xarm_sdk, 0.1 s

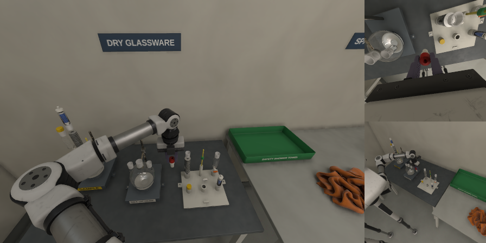R 687 17 238, -1 -1 -100, 1 -100 1, 25. Base. Camera 258 -5 741, 82 -5 -56, -6 -100 0
arm.set_servo_cartesian([687.5, 17.0, 237.6, 179.6, 0.6, 0.8])
arm.set_gripper_position(193)
base.move(0.0, 0.0, 0.0)

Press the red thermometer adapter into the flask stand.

arm.set_servo_cartesian([696.7, 68.4, 255.6, 180.1, 1.0, 0.8])
arm.set_gripper_position(1)
base.move(-0.1, -0.2, 0.0)
